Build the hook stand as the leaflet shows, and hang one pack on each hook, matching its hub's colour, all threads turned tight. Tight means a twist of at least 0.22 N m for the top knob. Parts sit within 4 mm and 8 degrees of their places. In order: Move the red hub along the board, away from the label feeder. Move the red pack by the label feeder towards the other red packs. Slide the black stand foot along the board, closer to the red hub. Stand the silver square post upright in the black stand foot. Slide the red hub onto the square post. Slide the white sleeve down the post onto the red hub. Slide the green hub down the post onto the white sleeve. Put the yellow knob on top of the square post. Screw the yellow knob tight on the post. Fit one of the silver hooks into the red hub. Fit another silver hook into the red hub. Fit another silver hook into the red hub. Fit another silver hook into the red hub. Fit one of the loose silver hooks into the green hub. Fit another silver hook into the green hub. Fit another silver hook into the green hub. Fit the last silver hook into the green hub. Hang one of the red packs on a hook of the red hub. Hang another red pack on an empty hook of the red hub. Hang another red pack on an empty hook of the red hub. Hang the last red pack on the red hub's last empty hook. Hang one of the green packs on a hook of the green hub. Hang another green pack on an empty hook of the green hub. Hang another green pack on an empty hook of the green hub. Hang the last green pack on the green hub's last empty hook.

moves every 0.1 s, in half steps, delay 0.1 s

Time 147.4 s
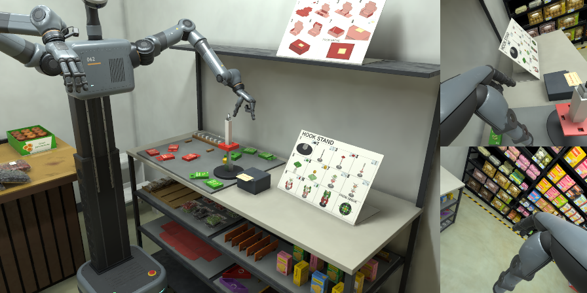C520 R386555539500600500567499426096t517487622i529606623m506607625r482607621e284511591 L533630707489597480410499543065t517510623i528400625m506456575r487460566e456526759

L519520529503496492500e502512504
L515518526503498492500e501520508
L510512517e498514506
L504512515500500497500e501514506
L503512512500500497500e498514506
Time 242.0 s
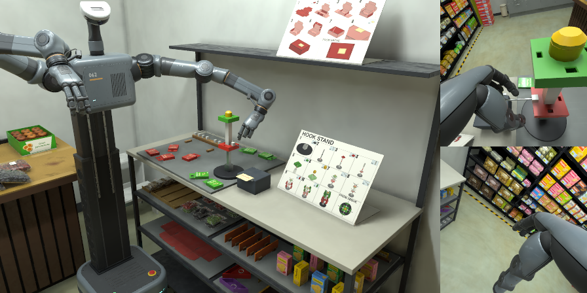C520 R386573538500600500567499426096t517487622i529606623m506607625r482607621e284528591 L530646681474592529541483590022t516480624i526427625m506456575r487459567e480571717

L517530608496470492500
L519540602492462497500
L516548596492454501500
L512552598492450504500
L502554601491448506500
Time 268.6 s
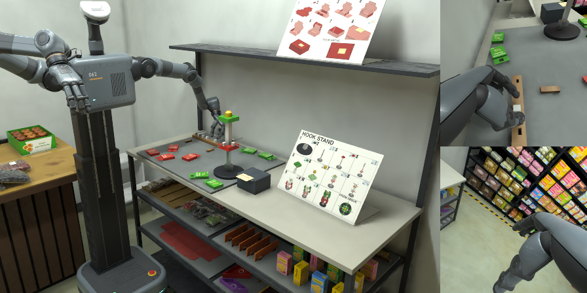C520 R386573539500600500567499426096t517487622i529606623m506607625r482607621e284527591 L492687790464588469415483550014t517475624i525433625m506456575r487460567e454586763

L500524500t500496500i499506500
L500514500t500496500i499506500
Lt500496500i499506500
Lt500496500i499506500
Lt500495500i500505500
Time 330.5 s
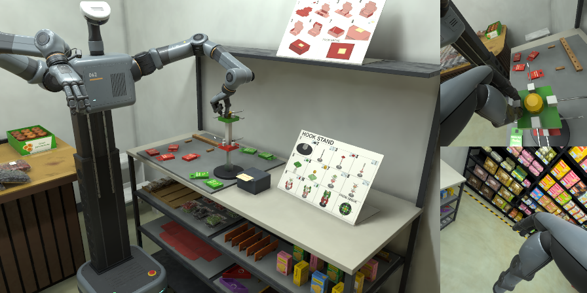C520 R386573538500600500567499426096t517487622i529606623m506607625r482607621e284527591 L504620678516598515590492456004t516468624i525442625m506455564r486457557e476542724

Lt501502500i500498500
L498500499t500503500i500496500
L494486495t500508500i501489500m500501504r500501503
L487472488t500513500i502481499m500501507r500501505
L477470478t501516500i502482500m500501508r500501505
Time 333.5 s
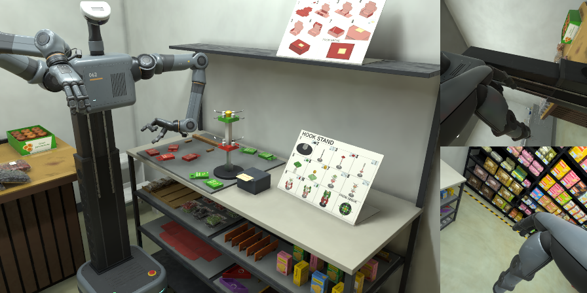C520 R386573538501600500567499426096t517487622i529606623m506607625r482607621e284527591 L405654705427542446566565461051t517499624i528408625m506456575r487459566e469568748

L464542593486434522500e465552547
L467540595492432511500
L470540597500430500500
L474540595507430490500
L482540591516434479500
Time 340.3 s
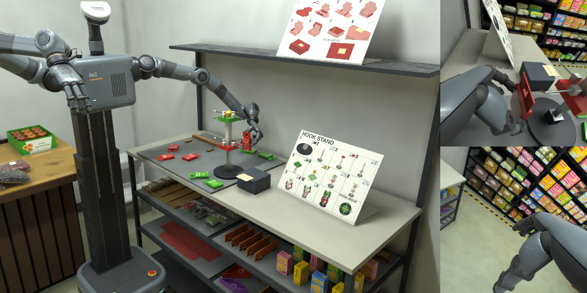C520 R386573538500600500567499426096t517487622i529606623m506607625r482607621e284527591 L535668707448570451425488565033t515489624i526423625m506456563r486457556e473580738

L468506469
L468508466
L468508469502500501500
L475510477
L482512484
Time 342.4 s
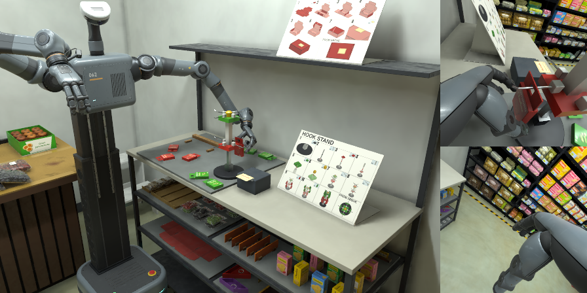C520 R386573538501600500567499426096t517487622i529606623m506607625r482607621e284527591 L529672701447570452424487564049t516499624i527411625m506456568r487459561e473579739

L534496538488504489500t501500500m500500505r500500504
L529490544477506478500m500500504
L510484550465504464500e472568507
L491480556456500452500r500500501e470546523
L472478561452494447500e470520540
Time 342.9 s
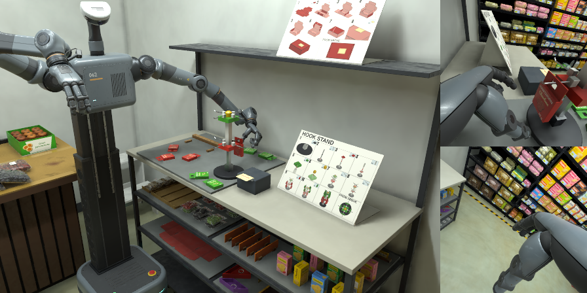C520 R386573538500600500567499426096t517487622i529606623m506607625r482607621e284528591 L536669712460569440427515566051t517500624i528408625m506456574r487459566e468595739

L457480565453488445500e471506549
L440484567456482445500e471492553
L424490568463476445500e474486555
L411494566475474449500e478476553
L403498560486476455500e477468545
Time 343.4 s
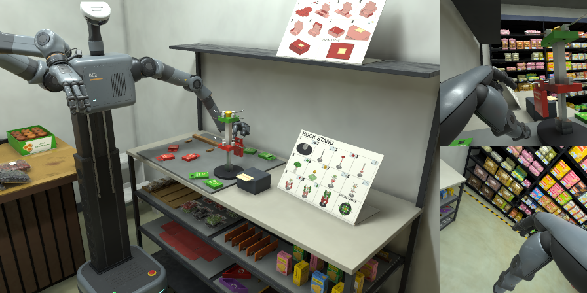C520 R386573539500600500567499426096t517487622i529606623m506607625r482607621e284527591 L522664729502551414442571541051t517500624i528408625m506456575r487460567e460592753

L398502554497476463500e482466541
L395504547507476470500e485460536
L393508540516476475500e487458530
L392510534526476479500
L391512526532476484500
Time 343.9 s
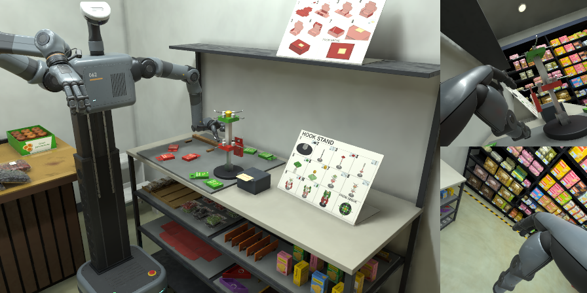C520 R386573539500600500567499426096t517487622i529606623m506607625r482607621e284527591 L496666743537550422458584534051t517500624i528408625m506456575r487460567e456582763

L390514520537474487500
L389514515542474491500
L390514508545474493500
L390516500548474496500
L389518495554476498500
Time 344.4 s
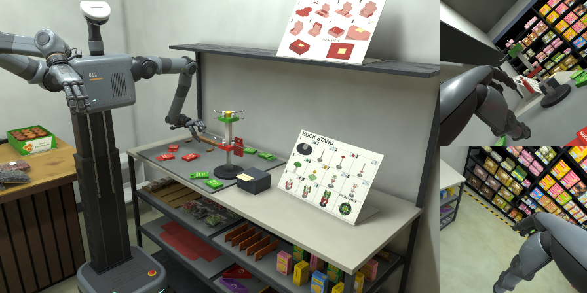C520 R386573539500600500567499426096t517487622i529606623m506607625r482607621e284527591 L467670748558569457455572553051t517500624i528408625m506456575r487460567e454573767

L391518486558478499500
L392520477560480500500e494526501
L395522470563482499500
L400526463567488500500
L408532459562496501500
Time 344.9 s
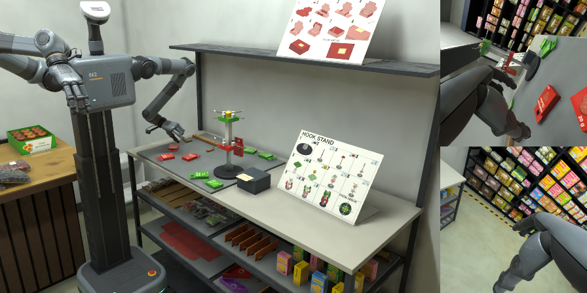C520 R386573538500600500567499426096t517487622i529606623m506607625r482607621e284527591 L438676745563577511443536574051t517500624i528408625m506456575r487460567e451581767

L419536455552502501500e456576509
L446536465532504501500e451554516
L473532480514504501500e461530516
L492520491503502500500e481512508
hold
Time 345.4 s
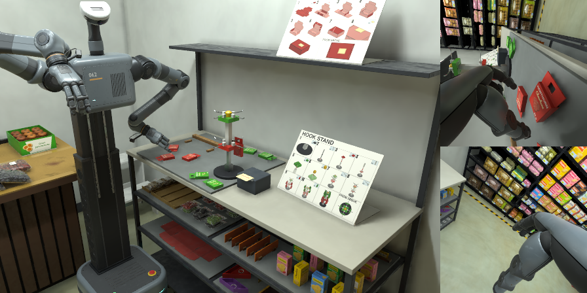C520 R385573539501600500567499426096t517487622i529606623m506607625r482607621e284527591 L423685737564569534444510582051t517500624i528408625m506456575r487460567e441595770

hold
hold
L503516502t500499500i500502500
L505530504501502498500t500496500i500504500
L503536502i500504500
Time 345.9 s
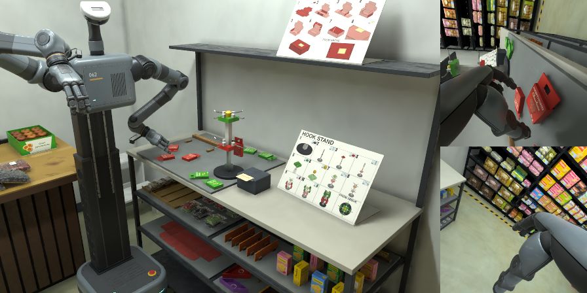C520 R386573538500600500567499426096t517487622i529606623m506607625r482607621e284527591 L423687737564569534444511582050t517499624i528409625m506456575r487460567e440596770

L502538501t500496500i500505500
L502532501t500496500i500505500
L500526500i500505500
L500514500t500497500i500505500
L500504500t500497500i499505500
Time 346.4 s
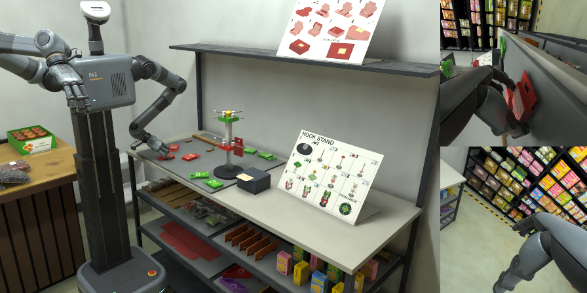C520 R386573538500600500567499426096t517487622i529606623m506607625r482607621e284527591 L424696737564569534445511583041t515494624i527417625m506456575r487460567e438601768

hold
Li500505500
hold
Lt502497500
L500500503i500505500
L500486503t502501500
L499468502t501502500i499505500
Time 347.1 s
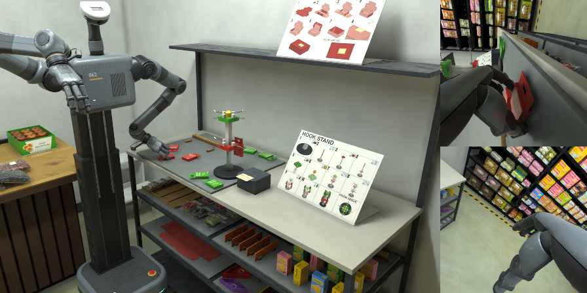C520 R385573538501600500567499426096t517487622i529606623m506607625r482607621e284527591 L424695737564569534445511583037t516492624i526421625m506456575r487460567e439600769

L500458500t500501500i500501500
L500456503497506500500t500494500i500504499r500500499
L503456510488528506500t500489500i499508499m500500497r500500497
L504458518480552513500t500488499i499510498
L511460526481564516500m500500497r500500497
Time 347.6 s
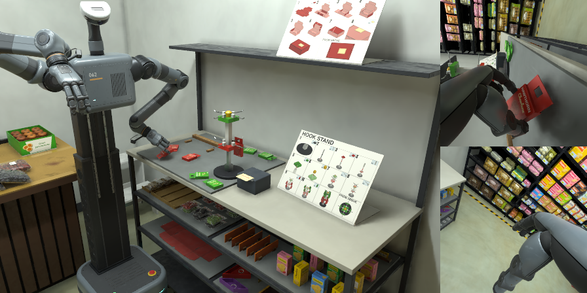C520 R385573538501600500567499426096t517487622i529606623m506607625r482607621e284527591 L424684738565573521456514589035t516491624i526424625m506456573r487459565e445586771

L516464529484568515500t501489499i499511498m500500497r500500497
L525466531488570513500t502489500m500500497r500500497
L530468530494572511500m500500497r500500497
L537470527499574504500m500500497r500500497
L543472527504572498500
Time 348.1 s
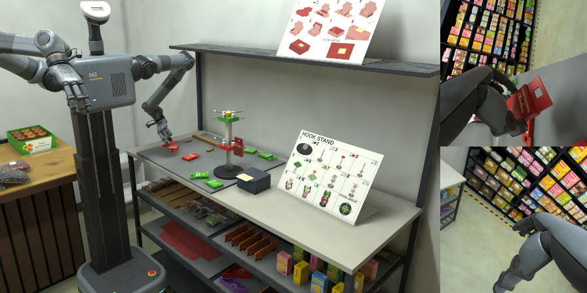C520 R386573539500600499567499426096t517487622i529606623m506607625r482607621e284527591 L429675744553581474516521597034t516491624i526424625m506456569r487459560e453561767

L548474526509570492500m500500497r500499497
L553474522511570486500
L558476519510568480500m500500497
L559478514511566476500m500499498r500499499
L559478511510564473500
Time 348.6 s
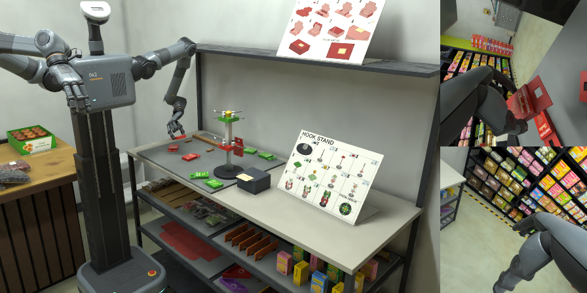C520 R386573539500600499567499426096t517487622i529606623m506607625r482607621e284527591 L443668749538579451573507568034t516490624i526424625m506456565r487458557e455545761

L560478510511562468500
L561480505509562464500
L560480503509562464500
L560482500509560464500
L557482497509558462500
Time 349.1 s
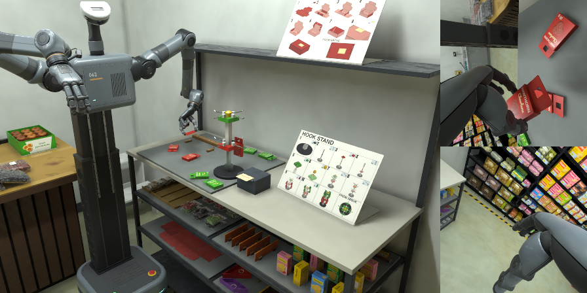C520 R386573539500600500567499426096t517487622i529606623m506607625r482607621e284527591 L459662751529574439596475515035t516490624i526424625m506455564r486458556e454535755

L554484495507558460500
L552484491507558460500
L548486489510558460500
L546488485510556460500e482474494
L542492484513556460500t503489499r500499500
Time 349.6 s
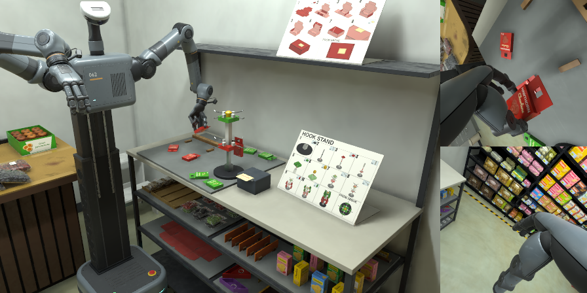C520 R386573539500600500567499426096t517487622i529606623m506607625r482607621e284527591 L472658749520570432577446467035t516490624i526424625m506455564r486458556e452528752

L539494481514556458500
L534496478517554458500
L529498474518552456500
L523502470521550456500
L519506467522548454500
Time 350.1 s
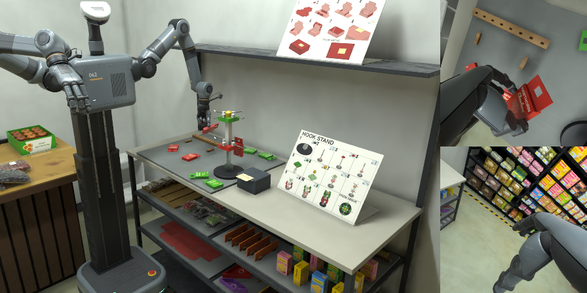C520 R386573538500600500567499426096t517487622i529606623m506607625r482607621e284527591 L482657743512575434518433428035t517490623i526424625m506455564r486457556e445523753

L515510466523544450500
L510514460524542448500
L503518455523538445500
L501522451523534442500
L499524442521530438500
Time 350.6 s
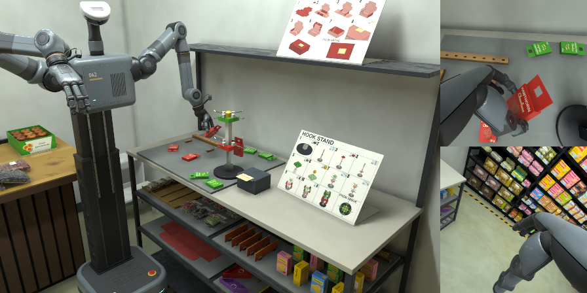C520 R385573539501600500567499426096t517487622i529606623m506607625r482607621e284527591 L485660734523580444464454419035t517490623i526424625m506455564r486457556e444529761

L495526436518524439500
L494526428510514453500
L496522425504506471500
L501514438
L504508461501498496500
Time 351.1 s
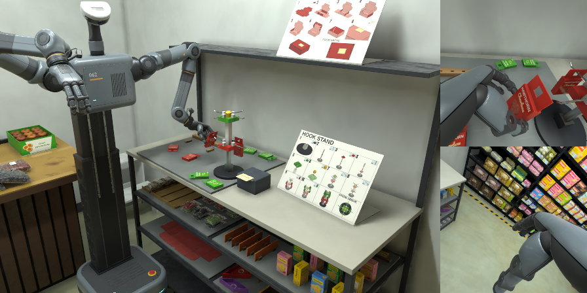C520 R386573539500600500567499426096t517487622i529606623m506607625r482607621e284527591 L486667714547571448435488425035t517490623i526424625m506455564r486457556e462557757

L504504481
hold
hold
hold
hold
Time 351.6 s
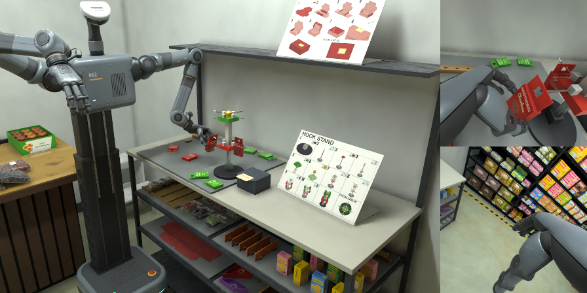C520 R386573539500600500567499426096t517487622i529606623m506607625r482607621e284527591 L486667710549571449436489424035t517490623i526424625m506455564r486457556e463559756

L497508508488500489500
L495514514477498478500
L492512514469498472500t500489500
L493508510467498468500
L499506502471498471500
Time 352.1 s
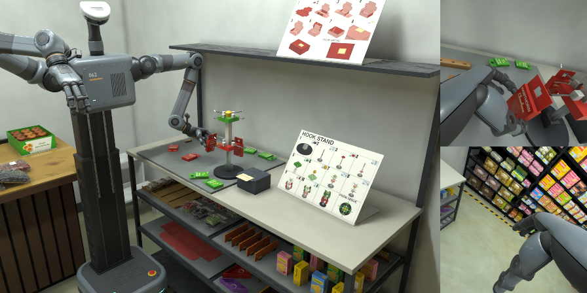C520 R386573538500600500567499426096t517487622i529606623m506607625r482607621e284527591 L486669712559552438434487426035t517491623i526424625m506455564r486457556e464571755

L502504494478498479500
L502502494487498488500
hold
hold
Lt503489499
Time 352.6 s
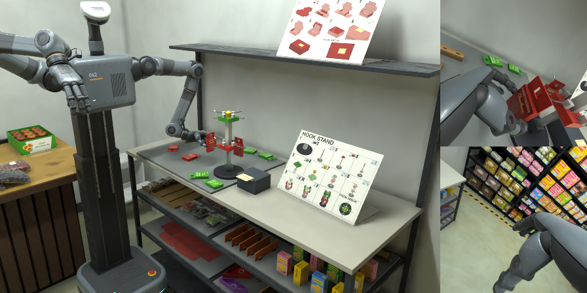C520 R386573538500600500567499426096t517487622i529606623m506607625r482607621e284527591 L486669711566534433433486427035t516490624i526424625m506455564r486457556e465578754

L504500498
L512500487499502502500
L523498475497502500500
L528500469497502500500
L528504469497502500500
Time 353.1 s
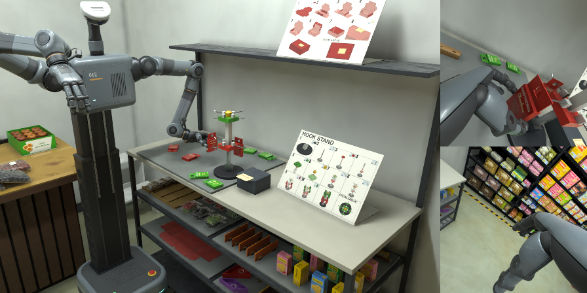C520 R386573539500600500567499426096t517487622i529606623m506607625r482607621e284527591 L489669708565533432433485428035t517490623i526424625m506455564r486457556e466577753

L529506467
L528508469e512506481
L523510475
L516512482
L507510490
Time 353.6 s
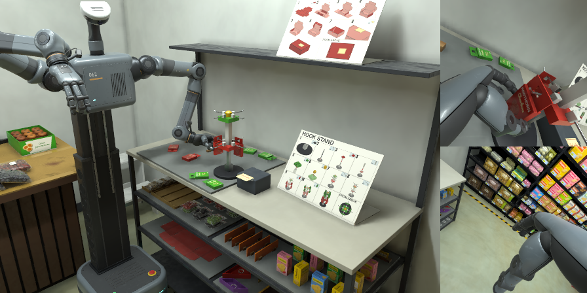C520 R386573538500600499567499426096t517487622i529606623m506607625r482607621e284527591 L497671700565532431432484429035t517490623i526424625m506455564r486457556e468580749

hold
hold
hold
hold
L500500500t501492500i499508499
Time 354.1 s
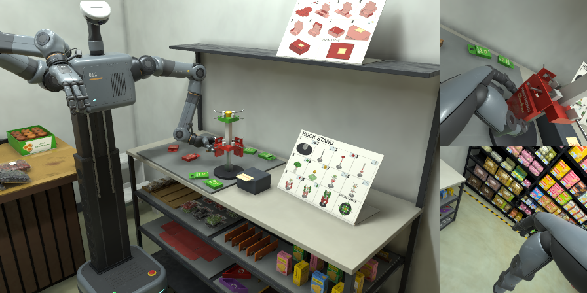C520 R386573539500600500567499426096t517487622i529606623m506607625r482607621e284527591 L497672699565532431432484428035t517490623i526424625m506455564r486457556e468580748

L500502500t501497500i500503500
L500504500t500501500i500499500
L500504500t500501500i500499500
Lt500502500i500498500
L498502503t500502500i500498500
L486500515t500505500i501493500m500500502r500501502
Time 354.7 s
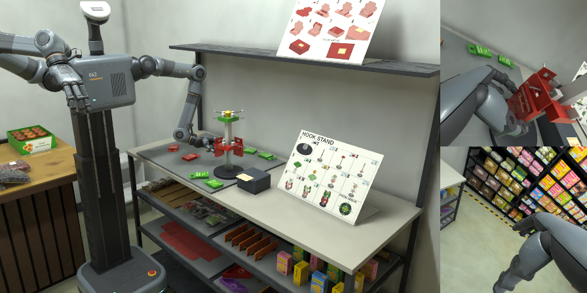C520 R386573539500600500567499426096t517487622i529606623m506607625r482607621e284527591 L497673699565532431432484428038t517493623i526422625m506455564r486457556e468581748

L475500527t500509500i501488500m500501505r500501505
L469498535t500506500m500502507r500501505
L465498537502502501500t500502500m500501508r500501505
L458496543506508502500r500501505
L450494547510514503500i500499500m500500504r500501504
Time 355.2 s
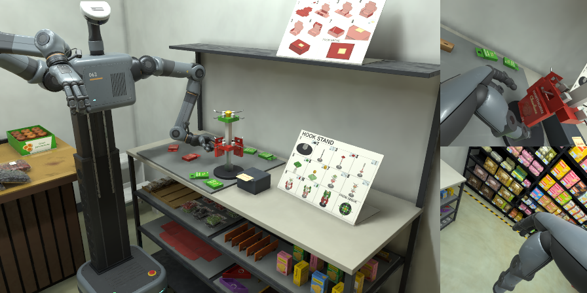C520 R386573539500600500567499426096t517487622i529606623m506607625r482607621e284527591 L490672707564534431431484429050t517500623i528410625m506457572r487458562e466579752

L432490551518526503500m500500502r500501503
L415486551526536505500
L404482546532542504500
L400480538533546502500r500500501
L400480530533546499500
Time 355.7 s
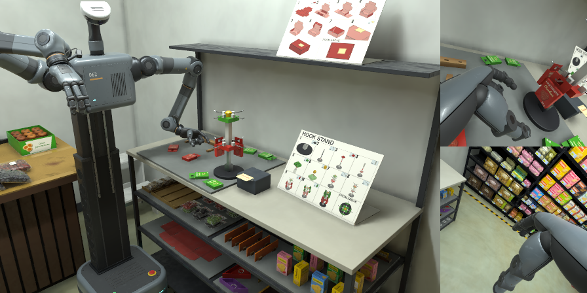C520 R386573539500600500567499426096t517487622i529606623m506607625r482607621e284527591 L467670720541552425414495450050t517499623i528409625m506456575r487460566e462570758

L399480525530544497500e483480522
L403480523526538495500e479484524
L412482524524534495500e486498515
L433488520516524495500e494504508
L459494512508514496500
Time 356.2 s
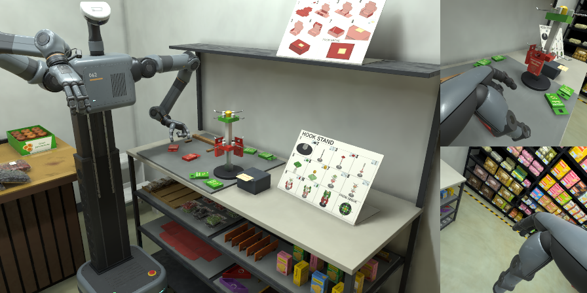C520 R385573539500600500567499426096t517487622i529606623m506607625r482607621e284527591 L441665727517571431402507483050t517499623i528409625m506456575r487460567e458568763

L481498506503506500500
hold
hold
hold
B501500500
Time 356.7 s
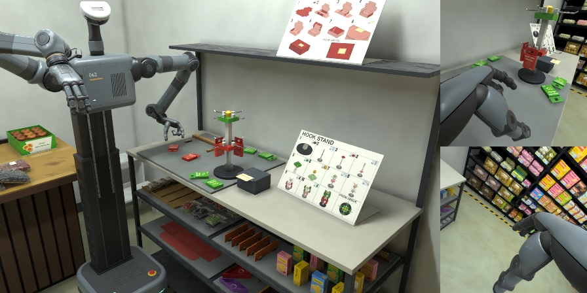C520 R386573538500600500567499426096t517487622i529606623m506607625r482607621e284527591 L437665728515572432401508487050t517499623i528409625m506456575r487460567e458568763

B508500500
B521500501
B536500501
B547500502
B555500502
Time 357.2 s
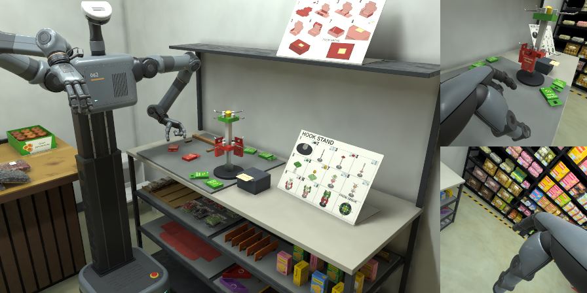C520 R392572532501600499567498426096t517487622i529606623m506607625r482607621e294528581 L443664721515572432401509487050t517499623i528409625m506456575r487460567e467568753

B559500502
B557500502
B550500502
B541500502
L495498506 B528500502
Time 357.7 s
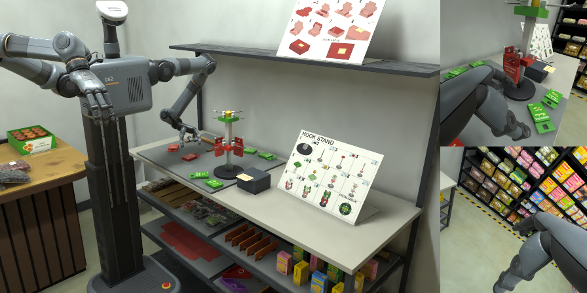C520 R415573508500600500568500427096t517487622i529606623m506607625r482607621e314527559 L465665699515572433401508486050t517499623i528409625m506456575r487460567e486568733

B513500501
hold
hold
hold
hold
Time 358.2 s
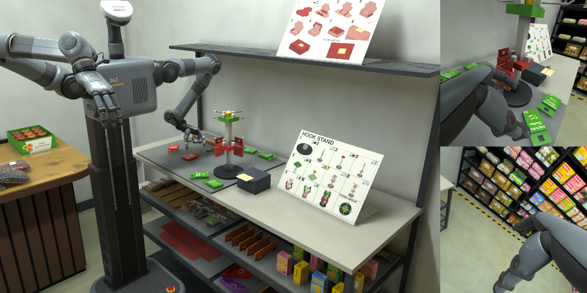C520 R418572506501600499568499427096t517487622i529606623m506607625r482607621e316527557 L467664696516572432401508486050t517499623i528409625m506456575r487460567e488568731

hold
L497508510503506502500i500499500
L487516530508514506500
L475520554516526509500e492478507
L469524569524536511500
